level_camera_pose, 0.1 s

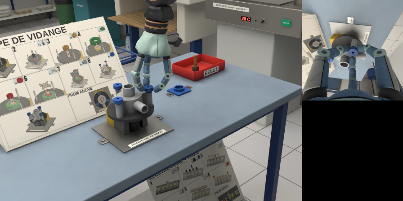R -28 383 873, -18 98 -5, 21 -1 -98, 30, tips 0 -24 146, 20 11 147, -20 11 146. Base. Camera 514, -2 44 90, 100 5 0
R493596468482598495521499402030t500500500i500500500m500500500 B500500500

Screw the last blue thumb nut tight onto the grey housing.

R493596468482598496562508422030
